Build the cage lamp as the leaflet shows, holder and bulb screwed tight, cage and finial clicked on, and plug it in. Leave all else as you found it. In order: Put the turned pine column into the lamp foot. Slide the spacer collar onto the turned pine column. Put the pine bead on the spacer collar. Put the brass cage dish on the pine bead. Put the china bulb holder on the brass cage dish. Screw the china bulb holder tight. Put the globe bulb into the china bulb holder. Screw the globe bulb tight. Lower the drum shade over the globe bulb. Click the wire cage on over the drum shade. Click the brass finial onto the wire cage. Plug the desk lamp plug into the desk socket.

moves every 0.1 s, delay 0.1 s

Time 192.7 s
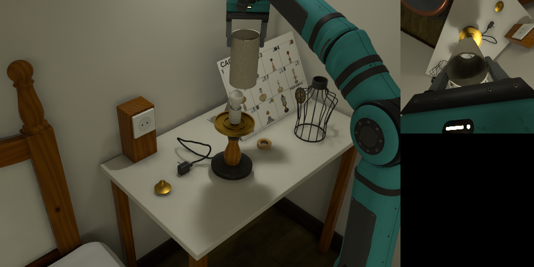C536 R530626522501600500400501501079

R498507498
hold
hold
R500508500
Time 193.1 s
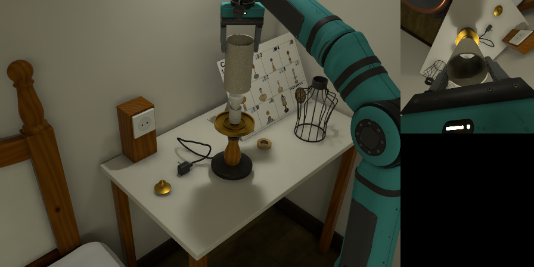C536 R528630521500600500400500497079

R500519500
R500537500
R500550499
R500558499
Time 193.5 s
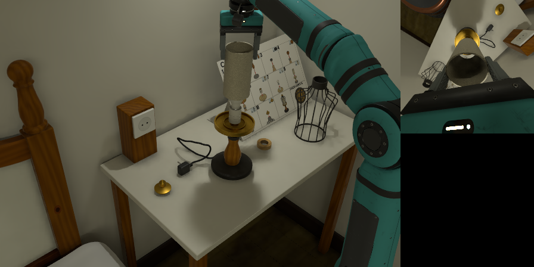C536 R527640522500600500400500497079

R500558499
R501548499
R501535498
R501518498500500501500
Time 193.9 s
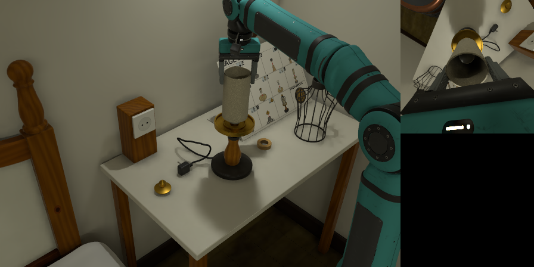C536 R528658522500600500400500497079

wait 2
R500499499
hold
R500500499
R501502499
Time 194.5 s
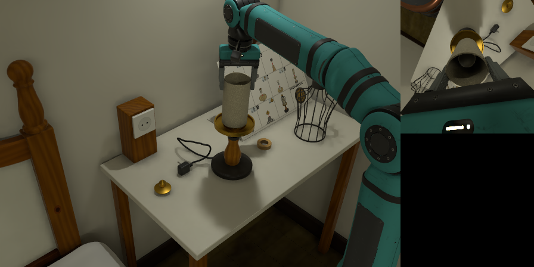C536 R527660522499600499400499497079

R501505499
R501506499
R500506499
R500504499
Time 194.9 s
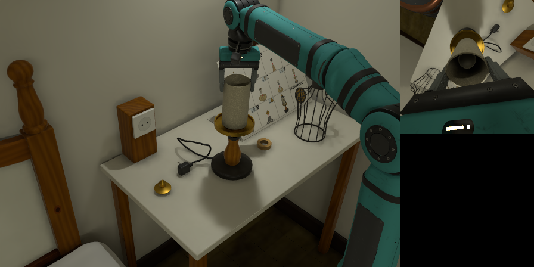C536 R528662522499600499400499497079

hold
hold
R500500499500500500516
hold
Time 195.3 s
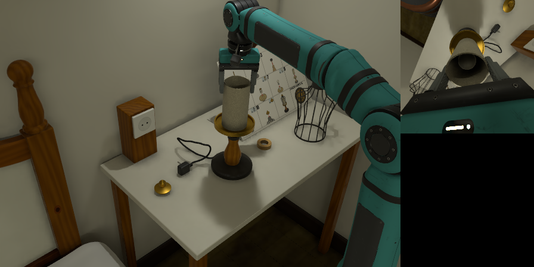C536 R528663522499600500400499497079

hold
hold
R501497499
R501489499
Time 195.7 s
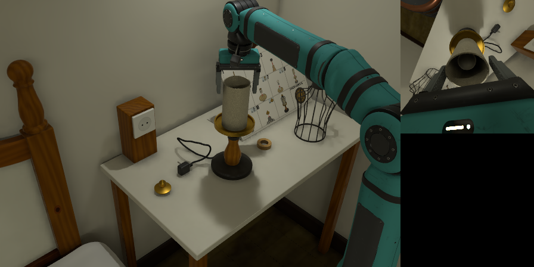C536 R527663522500600499400499497095

R501478499
R503460501
R508448504501499500500
R522447513503498500500
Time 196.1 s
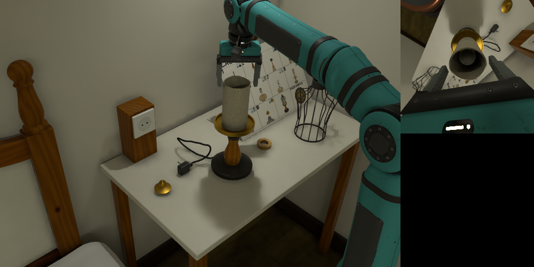C536 R528653522499600500400499497095

R536457522505497500500
R550477530506497500500
R557496535507497501500
R560510537508497501500
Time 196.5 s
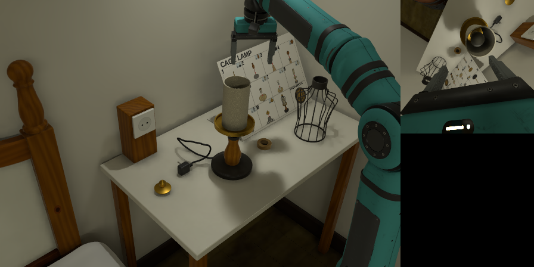C536 R542642531499600506400499493095

R560516537509496501500
R560518537509496500500
R559519536509496500500
R560519537508497500500
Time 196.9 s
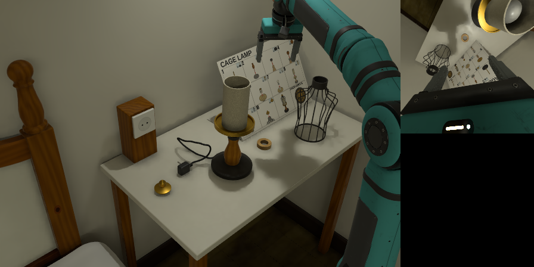C536 R563648544497599515401498489095

R560519537508497500500
R560519537508497500500
R559519537509496500500
R559519536509496500500
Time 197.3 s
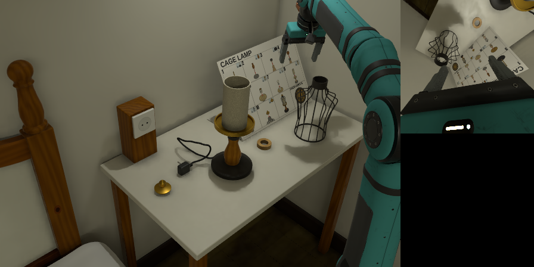C536 R580654556495597522401499485095

R558520535509496501500
R552527531508497500500
R542534525506498500500
R526535515504499500500
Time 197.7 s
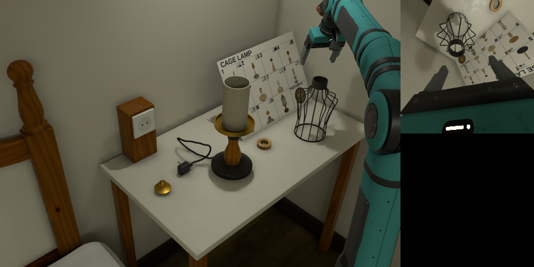C536 R599662568493595531402499481095

R513530507502499500500
R504519501
hold
hold
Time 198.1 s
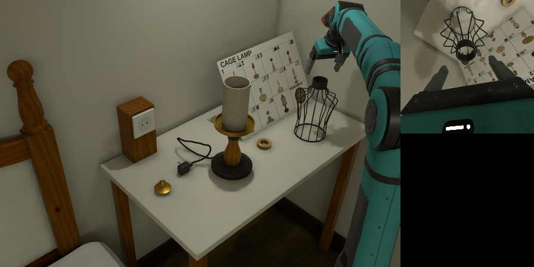C536 R604672571493594533402500479095

hold
R500506499501500500495
R500514499
R500523499500500500495
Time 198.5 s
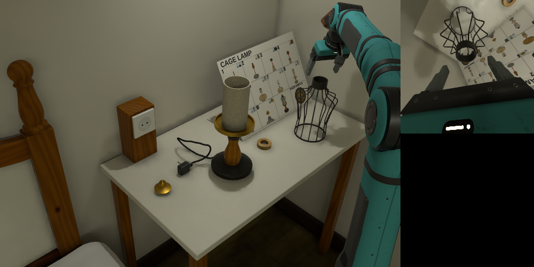C536 R604673571493594534402500479090

R500526498
R500525498500500500495
R499520498
R500512498501500500495
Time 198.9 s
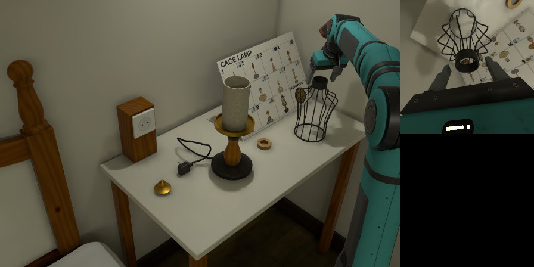C536 R604683571493594533402500479080

hold
R500501499
hold
hold
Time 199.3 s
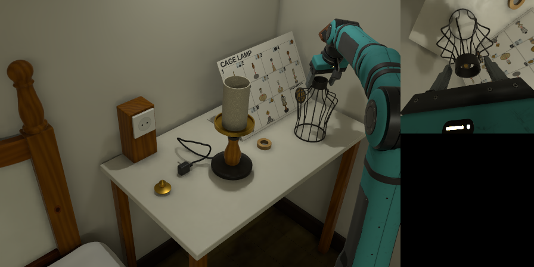C536 R604684571493594534402500479075

hold
R500498498500500500460
R500498498500500500460
R500498499500500500460
R500498499
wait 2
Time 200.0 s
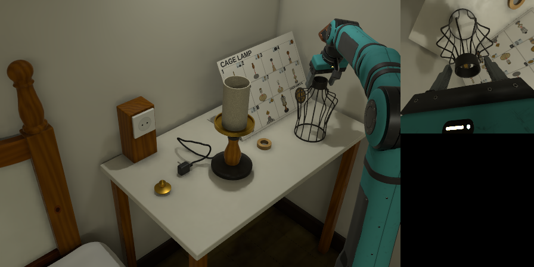C536 R604684571493594534402500479070

R500498498500500500460
R500500499500500500490
R500498499500500500490
R500491499500500500490
R500480499
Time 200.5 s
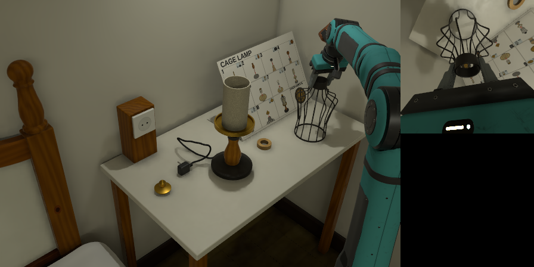C536 R604684571493594533402500479052

R500462499
R500447498
R500435498
R500431499
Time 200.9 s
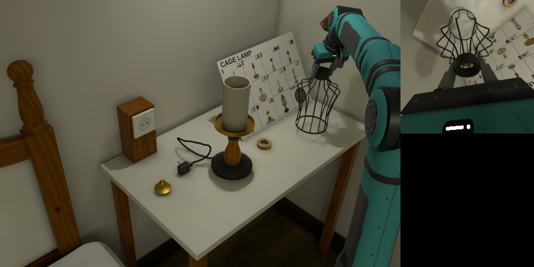C536 R604669571493594533402500479052

R500429499
R499430499
R496430497
R492431494501499500500
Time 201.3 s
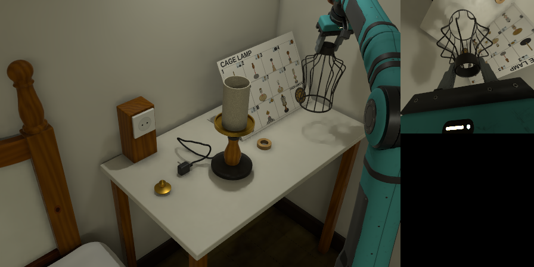C536 R604649571493594533402500479052

R484433489501498500500
R477437484501497500500
R467444478501496500500
R460451474501495500500
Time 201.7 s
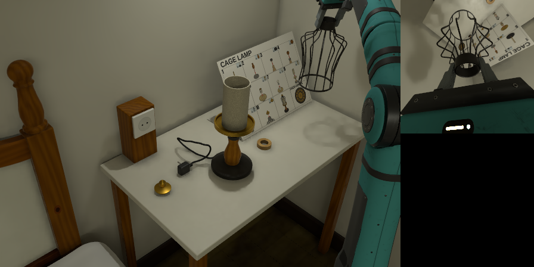C536 R597625566492594533403500477052

R453459470500494500500
R449465467500493500500
R447469465500493501500
R445472464501493501500
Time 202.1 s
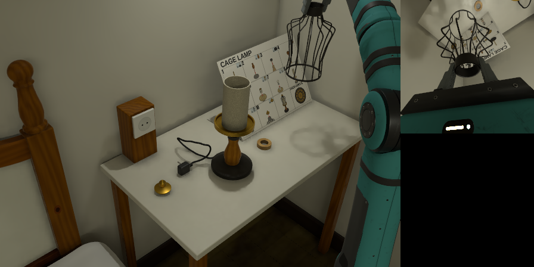C536 R582613558490594533404500471052

R445473464500493501500
R445474464500493500500
R445474465500492500500
R445474465500492500500
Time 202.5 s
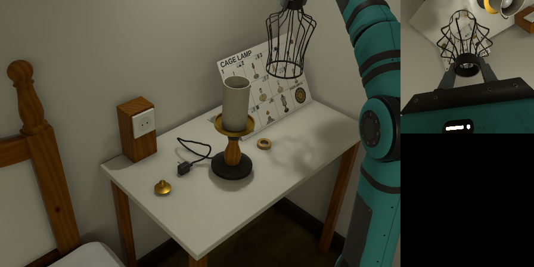C536 R564605546488594532407500463052

R445474464500492501500
R445473464500493501500
R445474464501493501500
R445477465501493500500
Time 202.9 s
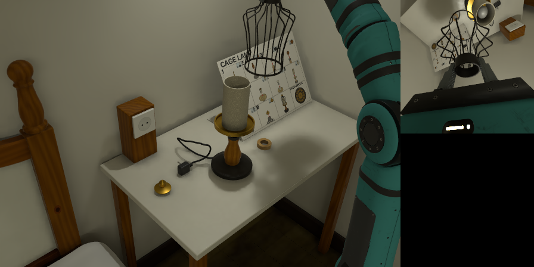C536 R543595533484594530411500454052

R450491467500493500500
R457507472500494501500
R472520481
R486522490
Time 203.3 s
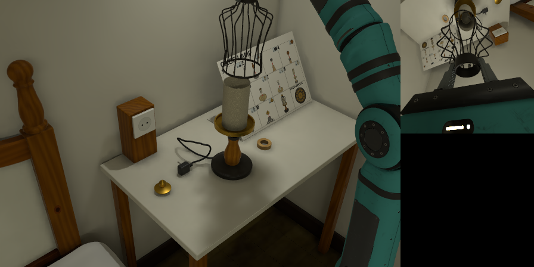C536 R529594524483594529414500448052

R496516496
hold
hold
hold
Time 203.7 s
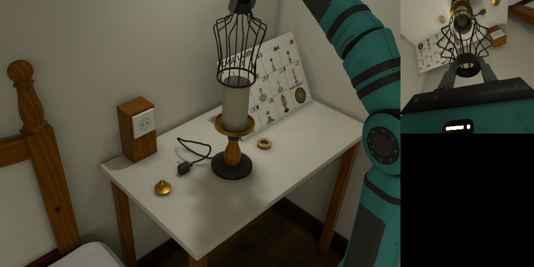C536 R527600523482594529415500448052

hold
R501506499
R501515500500500499500
R501530500
R501542500
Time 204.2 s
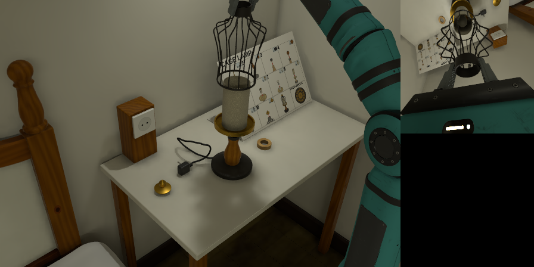C536 R527603523482594529415500448052

R501552499
R501556498
R501556498
R501552498
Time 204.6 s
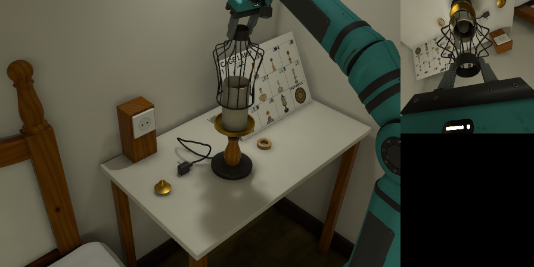C536 R527624523482594529415500448052

R501541498
R501529498
R501514498
R501505498
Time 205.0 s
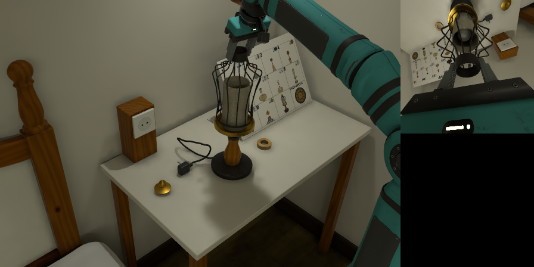C536 R527636523482594529415500448052

hold
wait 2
R500499498499500500500
R500500497498500500500
hold
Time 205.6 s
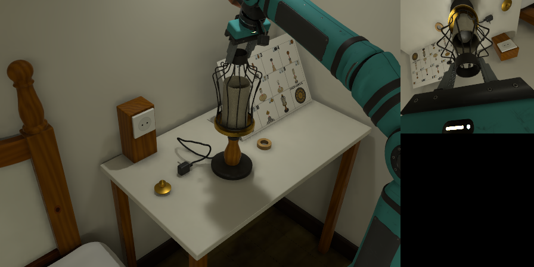C536 R527637523483594529415500448052

hold
hold
R500501498
R501505498
R501508498
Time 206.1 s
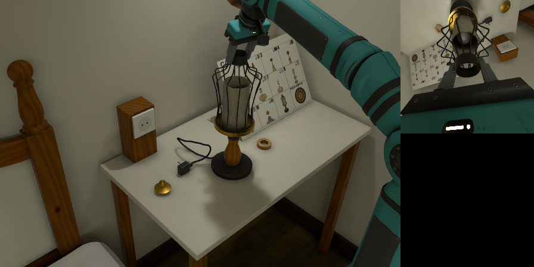C536 R527637523483595527415499448052

R501508499
R500508499
R500507499
hold
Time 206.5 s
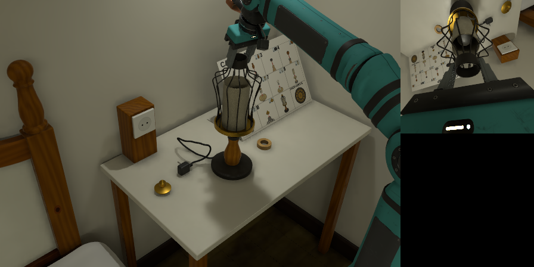C536 R527640522483594528415500448052

hold
R500504501
R500503501
R500502500
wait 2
R500503500499500500516
hold
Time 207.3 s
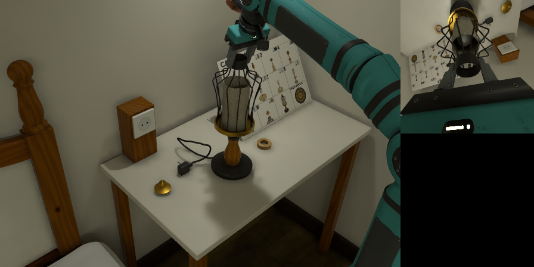C536 R527640522483594528415500448064

hold
hold
R501493499
R500485499
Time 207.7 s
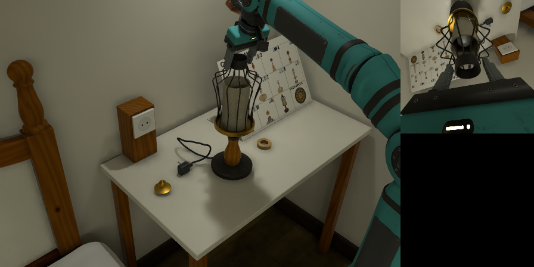C536 R527641522483595527415499448068

R497471498
R491458494499500499500
R478458487497500498500
R462472478495500496500
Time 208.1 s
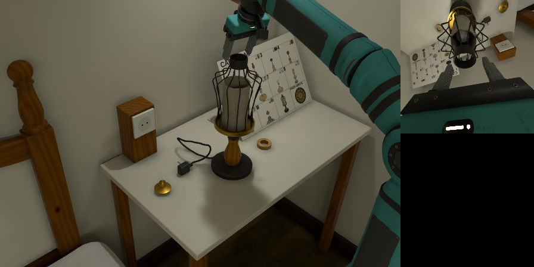C536 R524629521483595526415499448068

R449492471493500495500
R443507468492500495500
R441514466491500495500
R441518467491500495500
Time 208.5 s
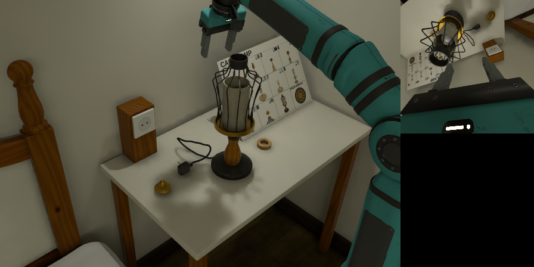C536 R506629511489598518415500448068

R441520466491500495500
R442522467491500495500
R445528468491500496500
R449536471492499496500
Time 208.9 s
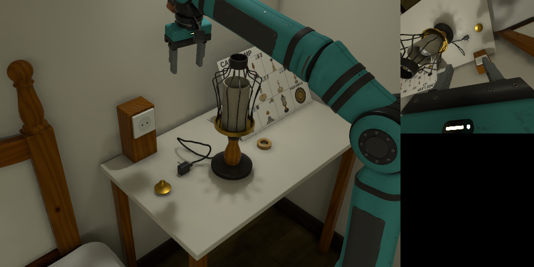C536 R489635502495599509415501448068

R457545475493499497500
R466554480494500497500
R477560485
R486566491497500499500
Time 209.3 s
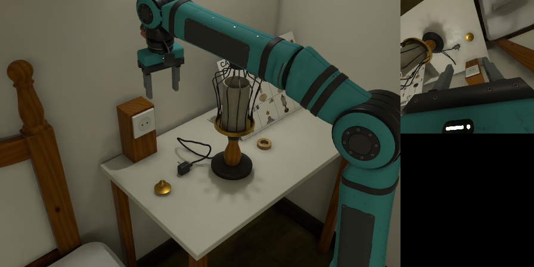C536 R473654493500600501415501448068

R494568495
R498568498
R501568499
R501568499
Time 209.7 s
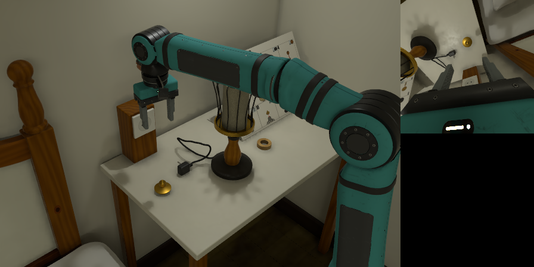C536 R471674492500600500415500447068

R501568499
R501568500
R501567499
R501564500
